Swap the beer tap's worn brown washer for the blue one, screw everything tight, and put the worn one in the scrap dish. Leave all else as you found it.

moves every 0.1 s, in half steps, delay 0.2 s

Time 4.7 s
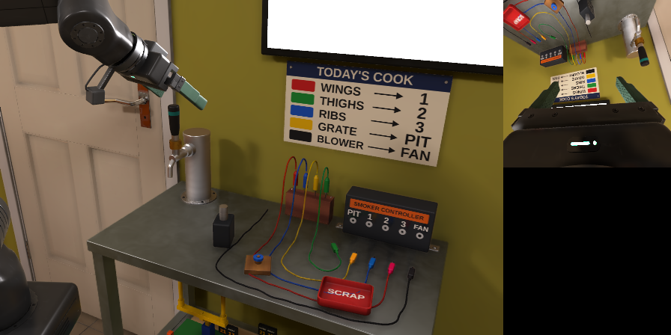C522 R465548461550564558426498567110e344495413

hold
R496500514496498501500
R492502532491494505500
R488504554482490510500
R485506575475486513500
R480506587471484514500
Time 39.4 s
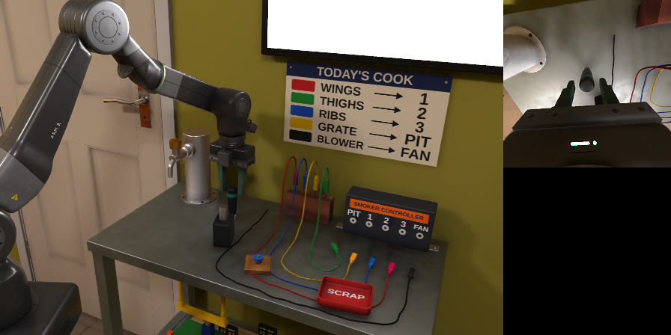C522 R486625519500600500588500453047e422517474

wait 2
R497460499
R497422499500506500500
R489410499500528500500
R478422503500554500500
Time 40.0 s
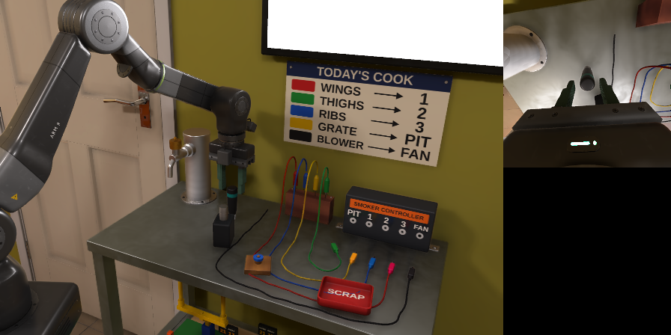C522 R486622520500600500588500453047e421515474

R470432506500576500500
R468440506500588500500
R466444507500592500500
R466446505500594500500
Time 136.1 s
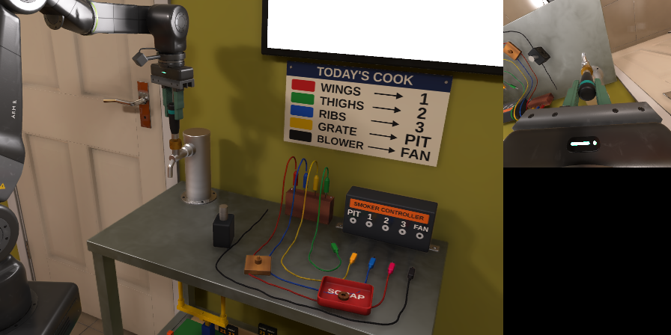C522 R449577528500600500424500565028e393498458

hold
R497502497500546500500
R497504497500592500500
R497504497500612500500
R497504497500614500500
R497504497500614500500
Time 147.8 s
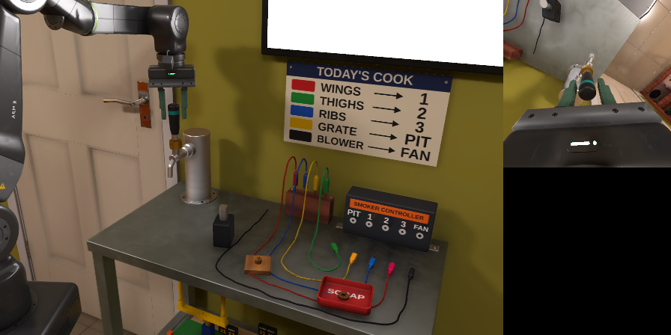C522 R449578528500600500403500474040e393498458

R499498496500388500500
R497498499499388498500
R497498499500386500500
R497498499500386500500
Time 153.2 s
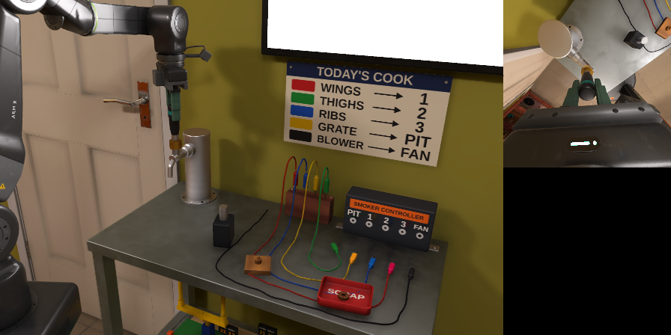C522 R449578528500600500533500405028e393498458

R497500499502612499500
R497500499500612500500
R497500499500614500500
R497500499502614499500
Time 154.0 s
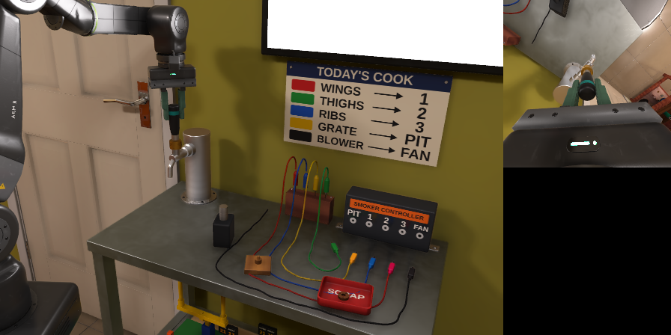C522 R449578528500600500403500477028e393498458

hold
R499498498500504500500
R499498498500492500500
R499498498500454500500
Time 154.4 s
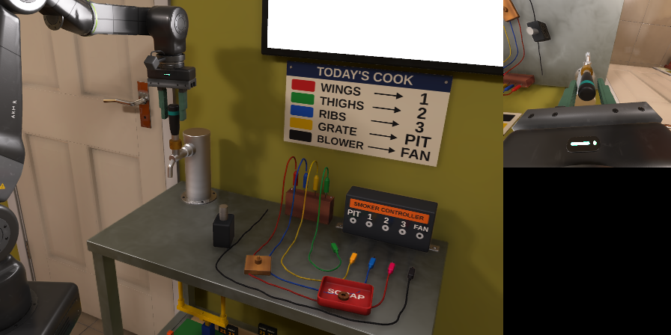C522 R449578528500600500404500527039e393498458

R497498499500412500500
R497498499502392499500
R499498498502388499500
R499498498500388500500
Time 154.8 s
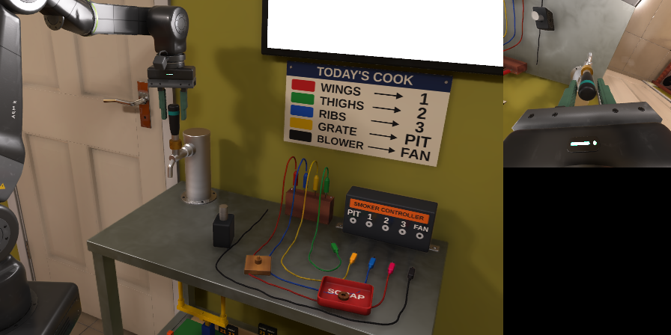C522 R449578528500600500400500494039e393498458

R499498498499388498500
R497500499500386500500
R497498497500386500500
R499498498500388500500
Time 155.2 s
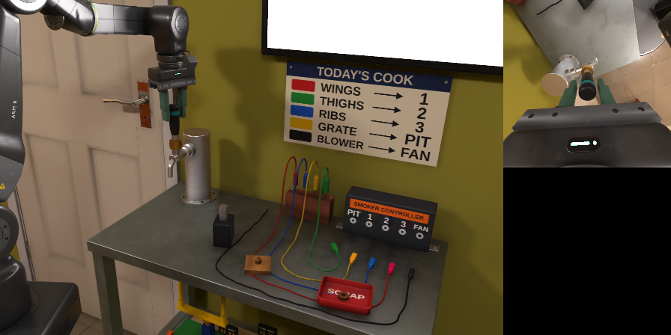C522 R449578528500600500437500422039e393498458

R497498499500388500500
R497500499500388500500
R497500499502388499500
R499498498502388499500
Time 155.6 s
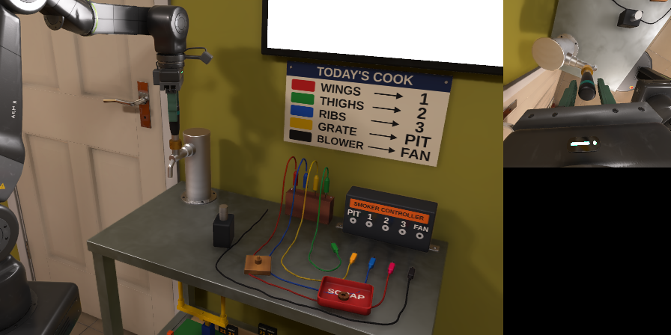C522 R449578528500600500516500401039e393498458

R499498498499388498500
R499498498499388498500
R497498499500388500500
R497498497500388500500
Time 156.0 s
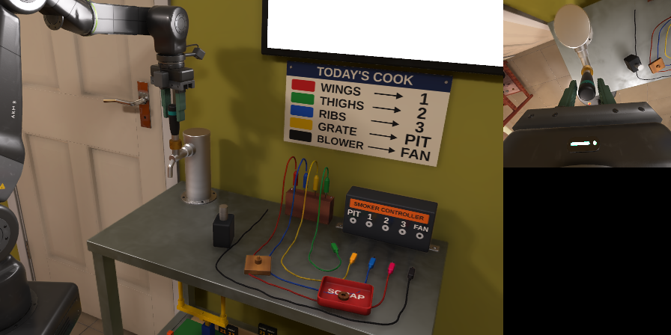C522 R449578528500600500584500445039e393498458

R497498499500386500500
R499498498500386500500
R499500498500388500500
R499500498501388497500
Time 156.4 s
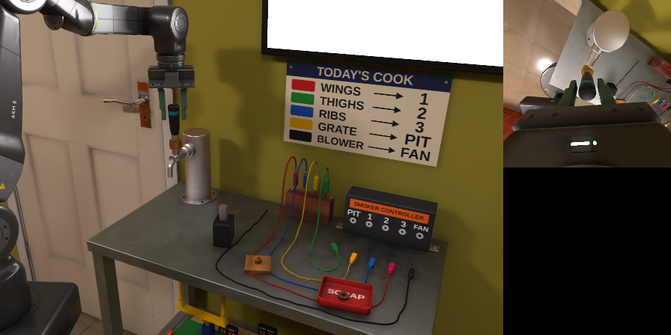C522 R449578528500600500597500526039e393498458

R497498499501388497500
R497496497500388500500
R497498499500388500500
R499500498500388500500
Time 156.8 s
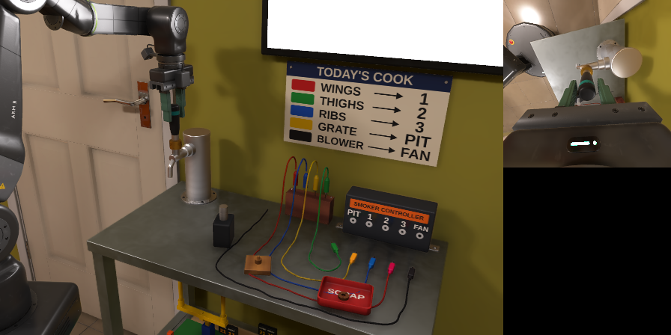C522 R449578528500600500546499589039e393498458

R497500499500388500500
R497498499500388500500
R497498499502394499500
R499498498502434499500
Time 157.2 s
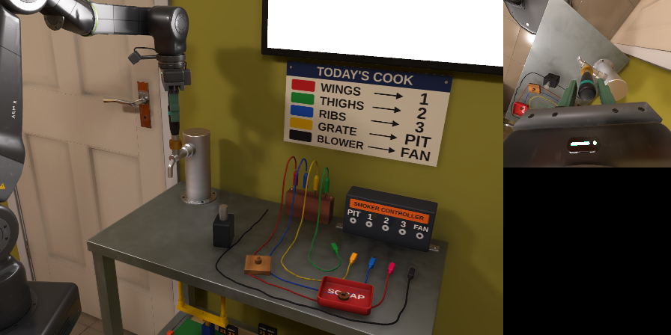C522 R449578528500600500465500594039e393498458

R499498496500476500500
hold
R497498499500500500461
hold
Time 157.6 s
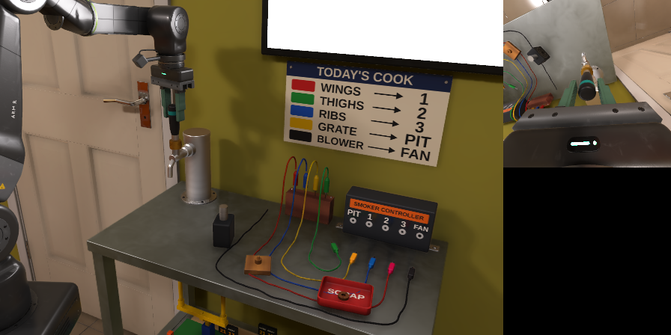C522 R449578528500600500424500565039e393498458

hold
hold
hold
hold
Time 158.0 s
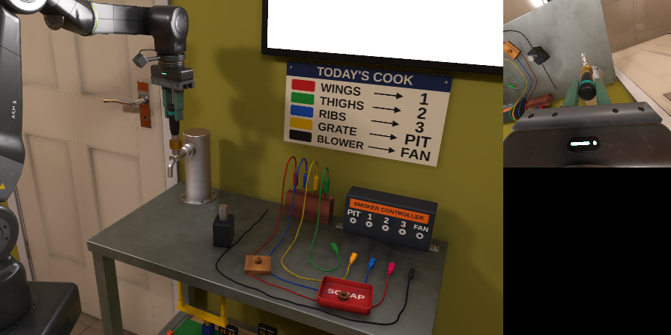C522 R449578528500600500424499565028e393498458

R499500498500546500500
R499500498500594500500
R499500498500612500500
R499500498500612500500
R499500498500612500500
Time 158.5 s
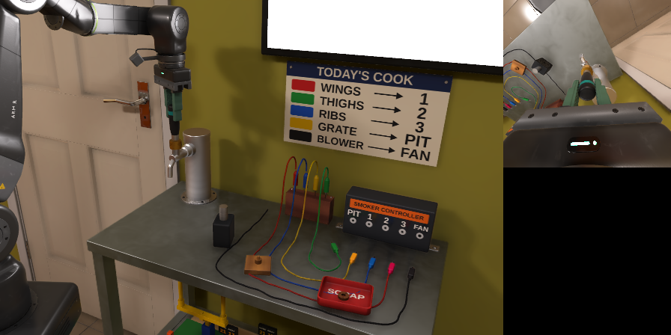C522 R449578528500600500450499586028e393498458

R499500498500612500500
R499500498500612500500
R497500499500612500500
R497500499500612500500
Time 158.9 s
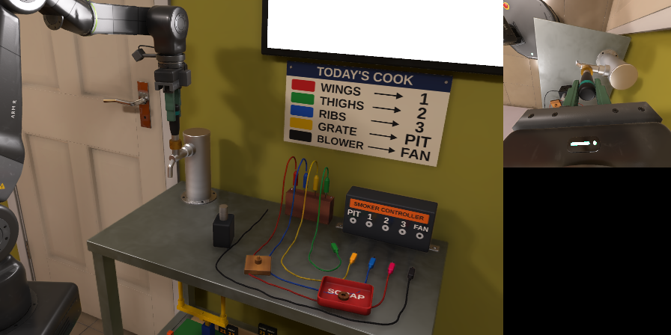C522 R449578528500600501530499595028e393498458

R499500498501612502500
R499500498501614502500
R497500499501614502500
R497500499501612502500
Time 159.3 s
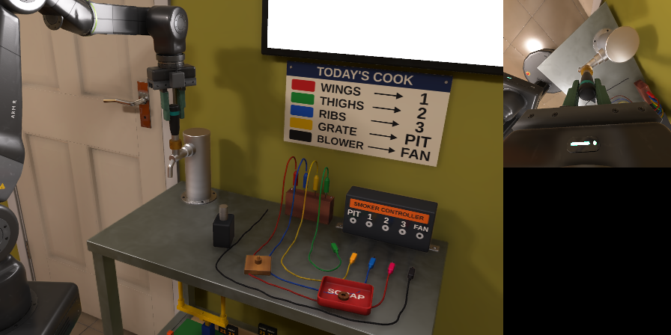C522 R449578528500600501591499542028e393498458

R497500499501612502500
R497500499501612502500
R497500499501612502500
R497500499501612502500
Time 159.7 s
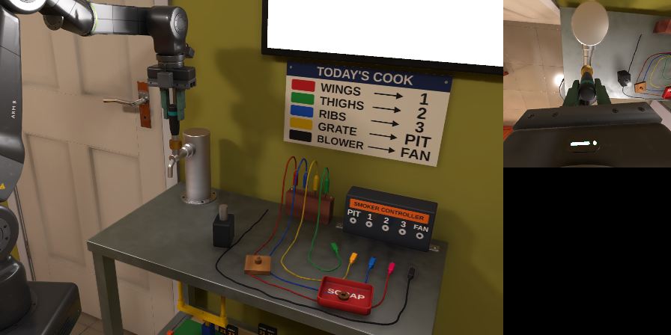C522 R449578528501600500592499461028e393498458

R497500499503612501500
R497500499503614501500
R497500499503614501500
R497500499503612501500
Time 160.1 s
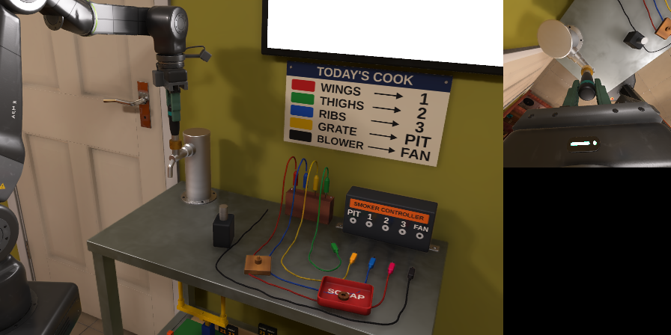C522 R449578528501600500533500406028e393498458

R497500499503612501500
R497500499502612499500
R497500499502612499500
R497500499502612499500
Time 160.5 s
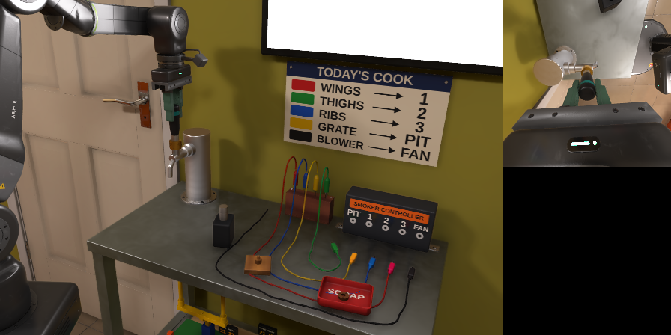C522 R449578528500600500452500413028e393498458

R497500499502614499500
R499500498502614499500
R499500498500608500500
R499498496500574500500
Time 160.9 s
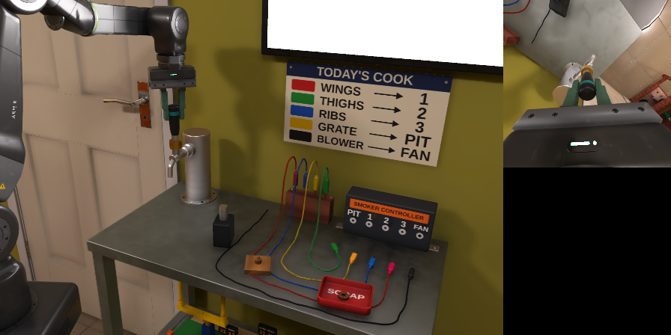C522 R449578528500600500403500476029e393498458

R497498499500532500500
R497498497500514500500
hold
hold
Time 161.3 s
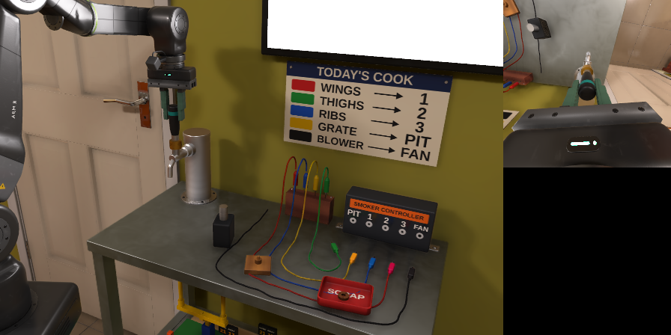C522 R449578528500600500403500523028e393498458

R499498496500508500519
hold
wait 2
R497498499
hold
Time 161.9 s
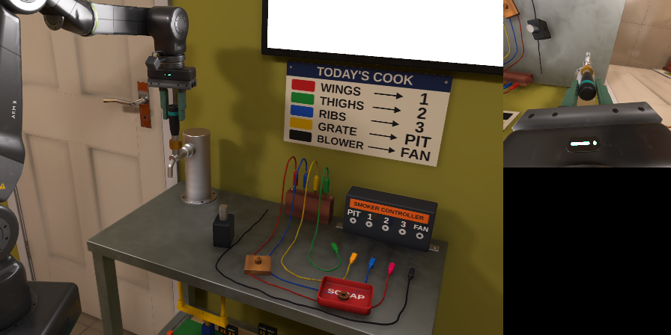C522 R449579528500600500403500524043e393498458

hold
hold
R499460498
R497424497502500499500
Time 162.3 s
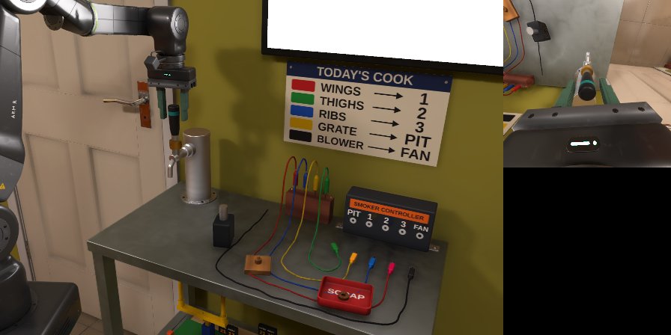C522 R449578528500600500404500527047e393498458

R492426488507492496500
R487448479512482492500
R483466474517476488500
R480478473520474485500
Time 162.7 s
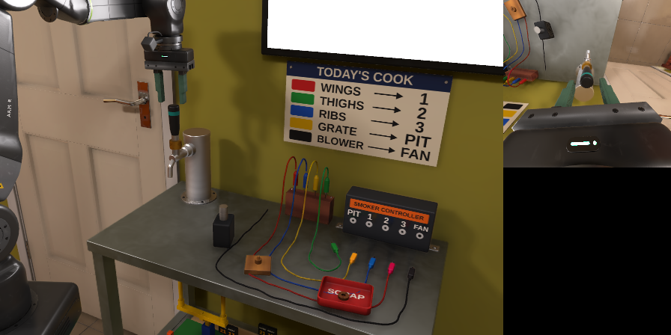C522 R448566527502600504403501523047e391496454

R480486471520472483500
R480486471518472484500
R480488473518472484500
R481488475518474484500
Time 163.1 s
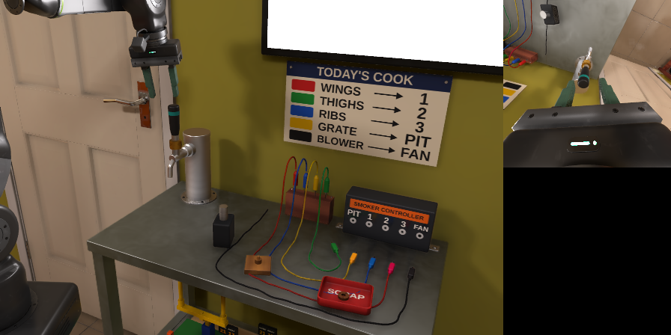C522 R445562521511598519401510504047e383492440

R485490480512480485500
R491492486507486489500
R496496493
R497498497502498499500
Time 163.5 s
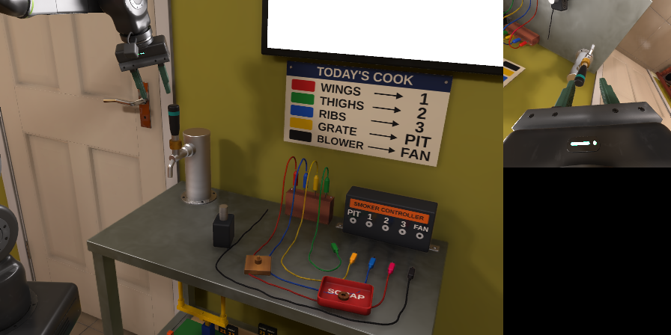C522 R441559516517593532403522488047e375491425

R497500499502498499500
hold
hold
R500498500
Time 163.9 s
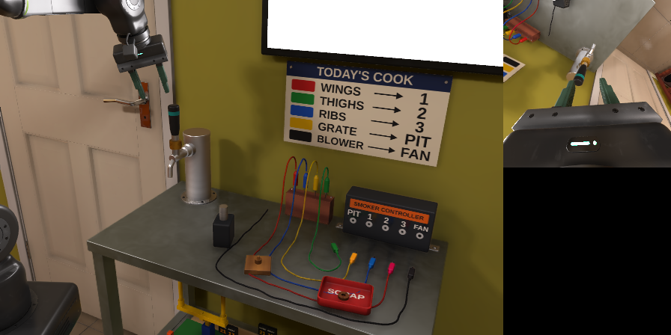C522 R441559516518593533404523486047e375491424

hold
hold
hold
hold
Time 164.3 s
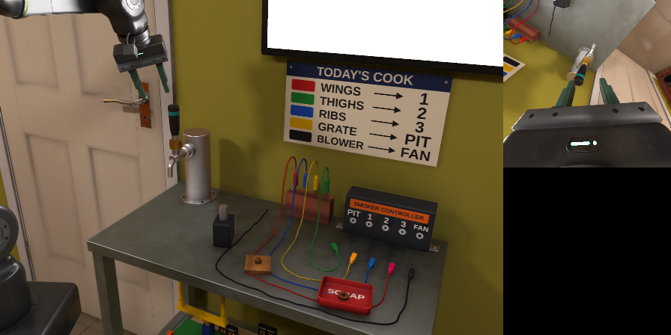C522 R441559516518593533404523486047e375491424

hold
hold
hold
hold
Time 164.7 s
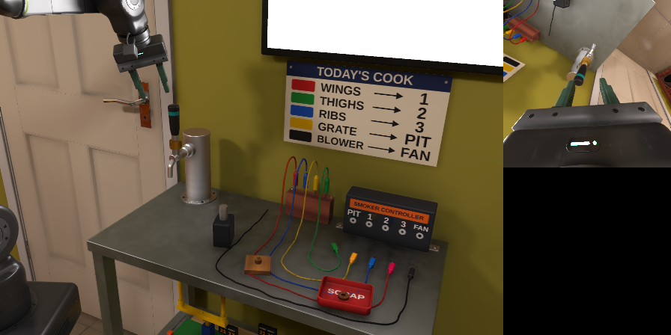C522 R441559516518593533404523486047e375491424

done
